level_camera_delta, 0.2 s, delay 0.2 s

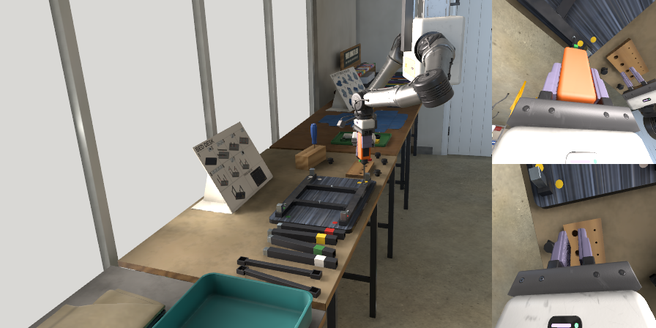R 468 657 1957, -28 79 -55, -90 -1 45, 16. L 435 542 1766, 1 100 0, -10 0 99, 42. Base. Camera 754, -2 32 95, 100 8 0

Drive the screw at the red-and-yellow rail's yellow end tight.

R501501501 L501502499500500501490 B500500500
